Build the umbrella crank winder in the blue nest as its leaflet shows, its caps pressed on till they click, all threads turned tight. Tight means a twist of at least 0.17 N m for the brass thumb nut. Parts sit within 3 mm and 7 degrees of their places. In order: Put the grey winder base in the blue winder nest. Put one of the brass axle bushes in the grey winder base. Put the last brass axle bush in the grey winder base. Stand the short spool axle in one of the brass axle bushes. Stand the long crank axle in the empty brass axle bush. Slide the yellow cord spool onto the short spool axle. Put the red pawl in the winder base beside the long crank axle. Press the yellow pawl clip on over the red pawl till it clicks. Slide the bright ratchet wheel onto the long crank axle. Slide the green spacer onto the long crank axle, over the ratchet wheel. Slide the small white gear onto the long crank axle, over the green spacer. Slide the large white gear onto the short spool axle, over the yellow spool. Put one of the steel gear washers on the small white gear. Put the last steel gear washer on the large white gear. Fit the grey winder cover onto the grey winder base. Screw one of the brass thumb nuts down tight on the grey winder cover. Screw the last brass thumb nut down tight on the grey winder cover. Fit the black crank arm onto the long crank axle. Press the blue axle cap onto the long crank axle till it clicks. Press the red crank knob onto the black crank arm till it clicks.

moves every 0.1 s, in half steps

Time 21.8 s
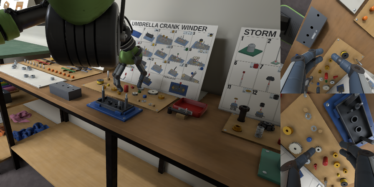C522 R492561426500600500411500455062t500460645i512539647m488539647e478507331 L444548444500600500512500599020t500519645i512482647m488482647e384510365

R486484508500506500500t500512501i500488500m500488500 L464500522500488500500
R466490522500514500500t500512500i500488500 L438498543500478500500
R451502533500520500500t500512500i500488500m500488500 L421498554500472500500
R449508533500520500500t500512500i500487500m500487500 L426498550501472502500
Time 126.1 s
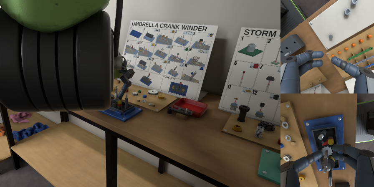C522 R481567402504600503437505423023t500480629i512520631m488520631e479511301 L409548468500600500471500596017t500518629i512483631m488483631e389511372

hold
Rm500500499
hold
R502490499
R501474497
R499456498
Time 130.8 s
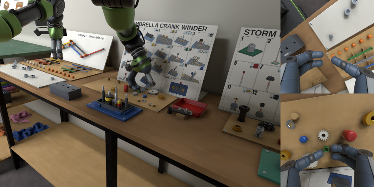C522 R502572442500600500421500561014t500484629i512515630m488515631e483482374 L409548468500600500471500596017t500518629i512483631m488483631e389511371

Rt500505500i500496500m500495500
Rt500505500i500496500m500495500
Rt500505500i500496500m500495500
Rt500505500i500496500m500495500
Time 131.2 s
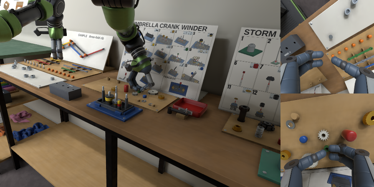C522 R502572442500600500421500561003t500490630i512511631m488509631e483482374 L409548468500600500471500596017t500518629i512483631m488483631e389511371

Rt500499500i500501500m500495500
Rt500501499i500499499m500500499
Rt500503498i500497499m500499499
Ri500497499m500500499
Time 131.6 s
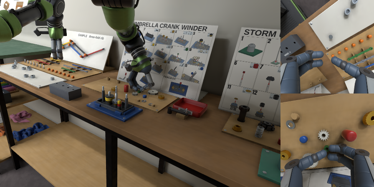C522 R502572442500600500421500561002t500490629i512512631m488507630e483482374 L409548468500600500471500596017t500518629i512483631m488483631e389511371

R501496497500498500500
R501484497500494500500t500502499
R501468497500484500500
R500448496500466500500
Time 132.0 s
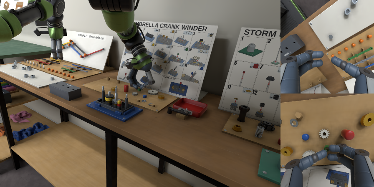C522 R502569443500600500417500556001t500491629i512512631m488507630e483484371 L409548469500600500471500596017t500518629i512483631m488483631e389511371

R497438488500446500500m500501500
R489442476500434500500
R482452464500428500500
R474466450500426500500
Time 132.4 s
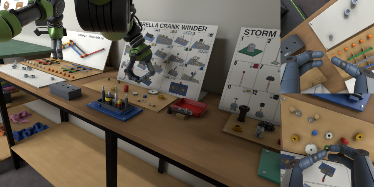C522 R500560439500600500402500520002t500491629i512512631m488507630e480495358 L409548468500600500471500596017t500518629i512483631m488483631e389511371

R467474440500426500500m500499500
R465480435500426500500
R462482434500426500500
R462484434500426500500
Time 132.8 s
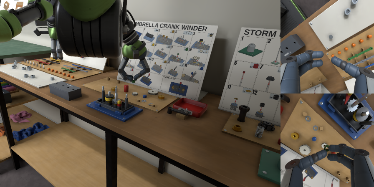C522 R494556428500600500403500476001t500491629i512512631m488507630e478505340 L409548468500600500471500596017t500518629i512483631m488483631e389511372

R465484435500428500500t500502499
R465482435500428500500
R465482435500428500500
R465482435500428500500
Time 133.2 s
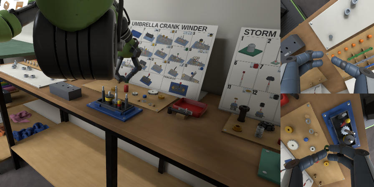C522 R488553417500600499422500437001t500491629i512512631m488507630e478509323 L409548468500600500471500596017t500518629i512483631m488483631e389511372

R465484435500428500500
R463482436501428502500
R463482436501430502500
R469484444501438502500
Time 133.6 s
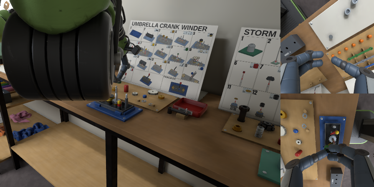C522 R481550406500600500456500410001t500491629i512512631m488507630e478511307 L409548468500600500471500596017t500518629i512483631m488483631e389511372

R475488454500450500500
R485492472500468500500
hold
hold
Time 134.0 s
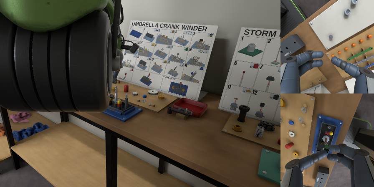C522 R479549401500600500473500404001t500491629i512512631m488507630e479511300 L409548468500600500471500596017t500518629i512483631m488483631e389511372

R499500498
R499500498501500502500
hold
hold
R504504498501500497500
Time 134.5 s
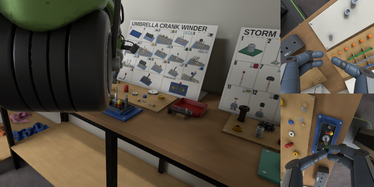C522 R479549401500600500474500404001t500491629i512512631m488507630e479511300 L409548468500600500471500596017t500518629i512483631m488483631e389511372

R507508501501500493500
R507512501
R504512500
R502512499
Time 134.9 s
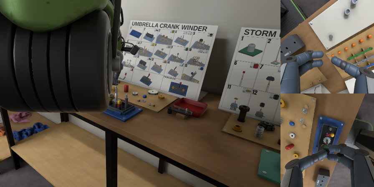C522 R480551402503600500474501404001t500491629i512512631m488507630e479511300 L409548468500600500471500596017t500518629i512483631m488483631e389511372

R499512498502500499500
R499508498
hold
hold
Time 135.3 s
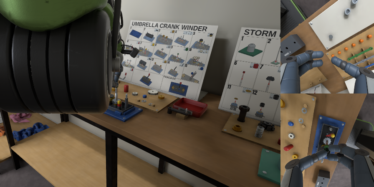C522 R480553402503600501474502404001t500491629i512512631m488507630e479511299 L409548468500600500471500596017t500518629i512483631m488483631e389511372

hold
R499510498t500501500
R499522498
R499534498
R501542497
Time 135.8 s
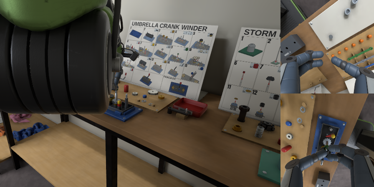C522 R480556402503600501474502404001t500490630i512511631m488507630e479511299 L409548468500600500471500596017t500518629i512483631m488483631e389511372

R502544499
R501542497
R499532498
R499522498
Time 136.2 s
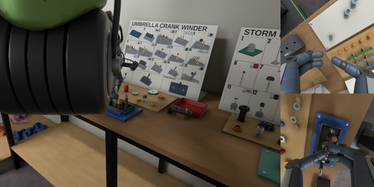C522 R480563402503600501474502404001t500490630i512511631m488507630e479511298 L409548468500600500471500596017t500518629i512483631m488483631e389511372

hold
hold
hold
hold
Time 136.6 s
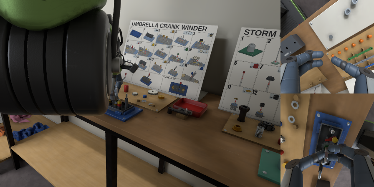C522 R480565402503600501474502404001t500490630i512511631m488506629e479511298 L409548468500600500471500596017t500518629i512483631m488483631e389511372

Ri500498499
Rt500501500i500499500
Rt500498500i500502500m500502500
Rt500497500i500503500m500503500
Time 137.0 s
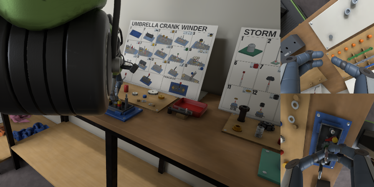C522 R480565402503600501474502404001t500490630i512511631m488506629e479511298 L409548468500600500471500596017t500518629i512483631m488483631e389511372

Rt500495500i500505500m500505500
Rt500494500m500508501
Ri500501500m500508502
Rm500507502
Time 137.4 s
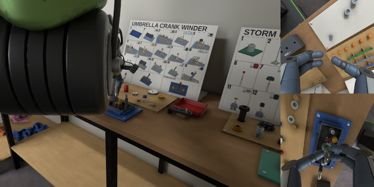C522 R480565402503600501474502404013t500484630i512516631m488513630e479511298 L409548468500600500471500596017t500518629i512483631m488483631e389511372

Rm500502501
hold
hold
Rt500501500
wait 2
R499490498
R499476498
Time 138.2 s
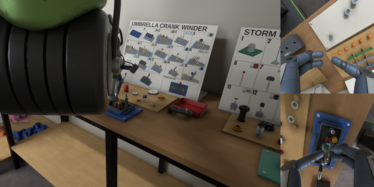C522 R480565402503600501474502404014t500484630i512515631m488515630e479511298 L409548468500600500471500596017t500518629i512483631m488483631e389511372

R499460498
R500450500
R499446498
R499442498500502500500
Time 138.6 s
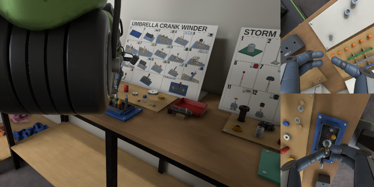C522 R480557402503600501474502404014t500484630i512515631m488515630e479511299 L409548468500600500471500596017t500518629i512483631m488483631e389511372

R508450514500510500500
R522466540500522500500
R539484568499532503500
R546494585499538503500
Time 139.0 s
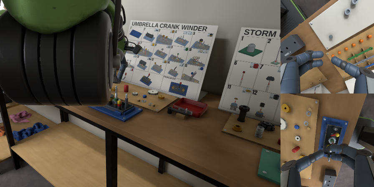C522 R483550408502600501463502407014t500484630i512515631m488515630e478511306 L409548468500600500471500596017t500518629i512483631m488483631e389511372

R552496593499542503500
R552498593500544500500
R550504587500544500500
R546516578502542499500
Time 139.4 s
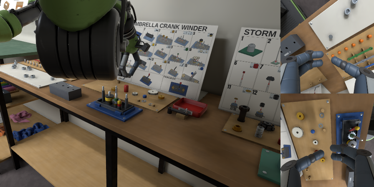C522 R492551424501600499441500419014t500484630i512515631m488515630e479509325 L409548469500600500471500596017t500518629i512483631m488483631e389511372

R536534561503542501500
R525556541503542501500
R514562522501538502500
R507556510500528500500
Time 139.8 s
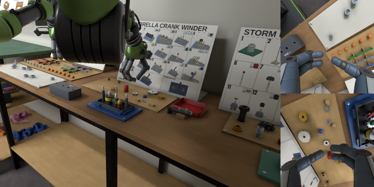C522 R497559433500600500423500437014t500484630i512515631m488515630e480506336 L409548469500600500471500596017t500518629i512483631m488483631e389511372

R501540502502518499500
hold
hold
R501500497
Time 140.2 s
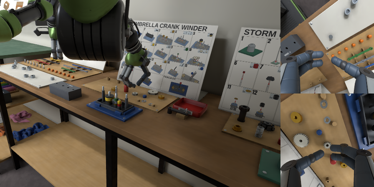C522 R497564434500600500418500443014t500484630i512515631m488515630e480506337 L409548468500600500471500596017t500518629i512483631m488483631e389511372

hold
hold
R501502497t500495500i500505500m500504500
R499506498
R499508498m500504500
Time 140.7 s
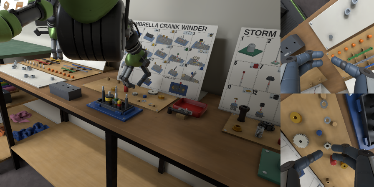C522 R497565434500600500418500443021t500480630i512518631m488518631e480506337 L409548468500600500471500596017t500518629i512483631m488483631e389511372

R499508498
R501508497
R501508497
R501508497
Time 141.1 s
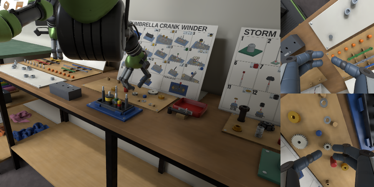C522 R497567434500600500418500443023t500479630i512520631m488519631e480506337 L409548468500600500471500596017t500518629i512483631m488483631e389511372

R498508496
R498512496
R498518496
R501524497
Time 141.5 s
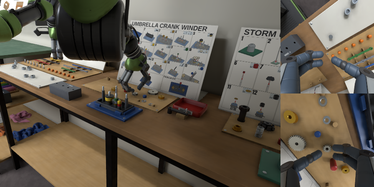C522 R497569433500600500418500443023t500479630i512520631m488519631e479506337 L409548468500600500471500596017t500518629i512483631m488483631e389511372

R502524499
R501518497
hold
hold
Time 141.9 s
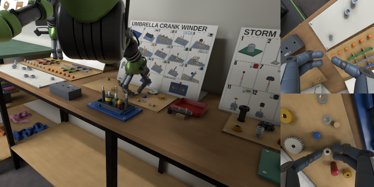C522 R497572433500600500418500443023t500479630i512520631m488519631e480505338 L409548468500600500471500596017t500518629i512483631m488483631e389511372

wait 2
Rt500505500i500495500m500495500
hold
Rt500505500i500495500m500495500
Rt500505500i500495500m500495500
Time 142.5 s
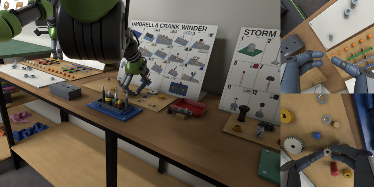C522 R497572433500600500418500443014t500484630i512515631m488515631e480505337 L409548468500600500471500596017t500518629i512483631m488483631e389511372

Rt500505500i500495500m500495500
Rt500505500i500495500m500495500
Rt500501499i500499499m500499499
Rt500502498i500498498m500498498
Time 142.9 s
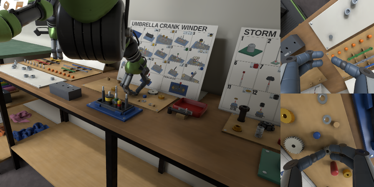C522 R497572433500600500418500443008t500488630i512512632m488513632e480505337 L409548468500600500471500596017t500518629i512483631m488483631e389511372

R499494498
R499482498t500503499i500497499m500497499
R497462493
R490444483
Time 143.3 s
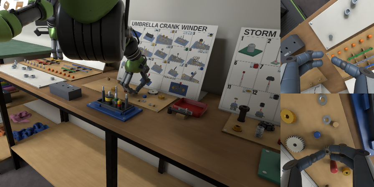C522 R497570433500600500418500443008t500487629i512512631m488512631e479506337 L409548469500600500471500596017t500518629i512483631m488483631e389511372

R479436461
R465440435
R453448414498500501500
R446450403
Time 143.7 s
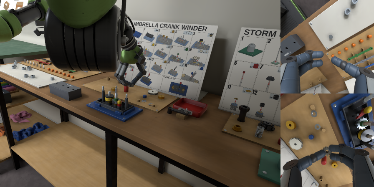C522 R492559424500600501418500443008t500487630i512512631m488512631e478508327 L409548468500600500471500596017t500518629i512483631m488483631e389511372

R447452405
R449454409
R457462423
R468472442
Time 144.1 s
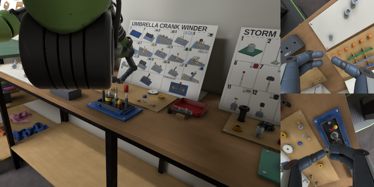C522 R483551409500600500418500443008t500487630i512512631m488512631e478511314 L409548468500600500471500596017t500518629i512483631m488483631e389511372

R479482463
hold
hold
hold
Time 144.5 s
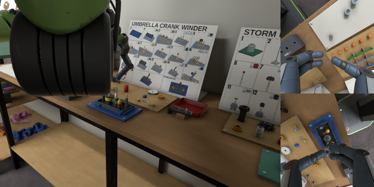C522 R480549404500600500418500443008t500487630i512512631m488512631e478511311 L409548468500600500471500596017t500518629i512483631m488483631e389511372

hold
hold
R504502489504500494500
R507504482507500490500
R506508480507500490500
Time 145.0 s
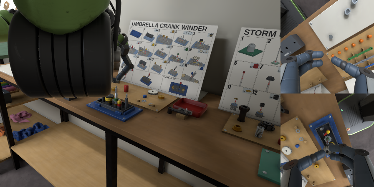C522 R481550403502600501418503443008t500487630i512512631m488512631e478511309 L409548469500600500471500596017t500518629i512483631m488483631e389511372

R504508485504500494500
R501510493503500497500
R500510496
R501512497
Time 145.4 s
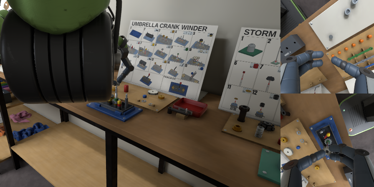C522 R481551402505600503418506443008t500487630i512512631m488512631e478511306 L409548468500600500471500596017t500518629i512483631m488483631e389511372

R501510497
hold
hold
R499500498t500504497i500498499m500498499
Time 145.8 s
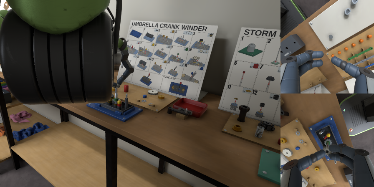C522 R482553402505600503418506443008t500487630i512512631m488512631e478511305 L409548468500600500471500596017t500518629i512483631m488483631e389511372

hold
hold
hold
R499512498
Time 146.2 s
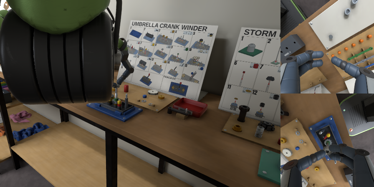C522 R481553402505600503418506443008t500488629i512512631m488513631e478511305 L409548468500600500471500596017t500518629i512483631m488483631e389511372

R499528498
R501542497
R501546497
R502540499
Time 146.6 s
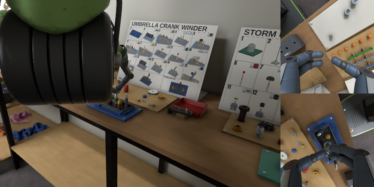C522 R482559402506600503418506443008t500488629i512512631m488513631e479511305 L409548468500600500471500596017t500518629i512483631m488483631e389511372

R499528498
R499514498
R499506498
hold
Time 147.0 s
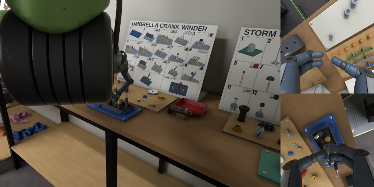C522 R482563402506600503418506443008t500488629i512512631m488513631e479511305 L409548468500600500471500596017t500518629i512483631m488483631e389511372

hold
Rt500503499i500498499m500498499
Rt500501500i500499500m500499500
Rt500499500i500501500m500501500
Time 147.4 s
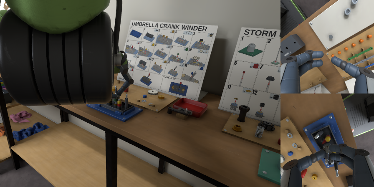C522 R482563402505600503418506443008t500488629i512512631m488513631e479511305 L409548468500600500471500596017t500518629i512483631m488483631e389511372

Rt500498500i500502500m500503500
Rt500496500i500504500m500504500
Rt500495500i500505500m500505500
Rt500488501i500512500m500511500
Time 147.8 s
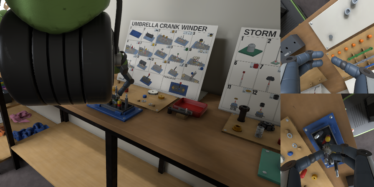C522 R482563402505600503418506443016t500483629i512516631m488517631e479511305 L409548468500600500471500596017t500518629i512483631m488483631e389511372

Rt500486500i500514499m500513499
hold
hold
Rt500497500
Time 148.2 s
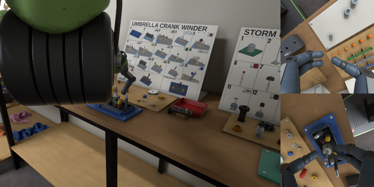C522 R482563402505600503418506443042t500470629i512529630m488529630e479511305 L409548468500600500471500596017t500518629i512483631m488483631e389511372

Rm500501500
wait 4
R499496498
R499482498
R499466498
R501450497
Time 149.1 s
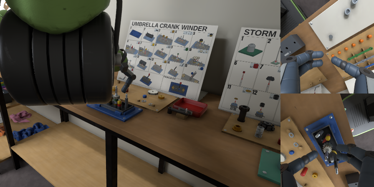C522 R481560402505600504418507443042t500470629i512529630m488529630e479511305 L409548468500600500471500596017t500518629i512483631m488483631e389511372

R502444499
R510442507500506500500
R520446522498512501500
R545462548499518503500
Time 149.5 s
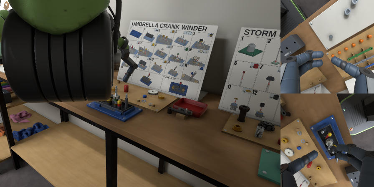C522 R483551403505600503416506446042t500470629i512529630m488529630e478511308 L409548468500600500471500596017t500518629i512483631m488483631e389511372

R568480575499522503500
R584492592499526503500
R590496600499528503500
R592498599499528503500
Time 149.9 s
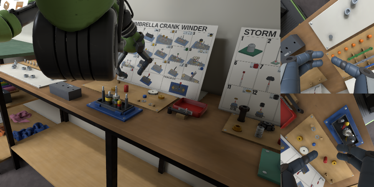C522 R496548418503600502409504458042t500470629i512529630m488529630e478509325 L409548469500600500471500596017t500518629i512483631m488483631e389511372

R591500597499526503500
R588510595501528502500
R580524587501528502500
R559550564501528502500
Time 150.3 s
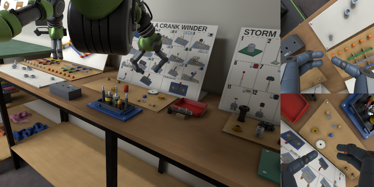C522 R511550435502600500403501474042t500470629i512529630m488529630e483502345 L409548468500600500471500596017t500518629i512483631m488483631e389511372

R537572538501526502500
R515574515501520502500
R506560504501514502500
R501534497
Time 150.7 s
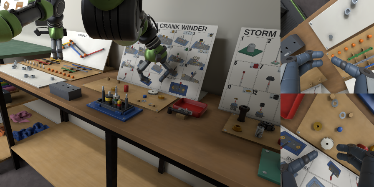C522 R516562440500600499401500487042t500470629i512529630m488529630e486498353 L409548469500600500471500596017t500518629i512483631m488483631e389511371

hold
R498504496
hold
R499500498
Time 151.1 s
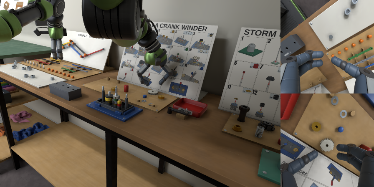C522 R516564440500600500401500488042t500470629i512529630m488529630e486498353 L409548468500600500471500596017t500518629i512483631m488483631e389511371

R501502497
R499510498
R498520496
R498528496
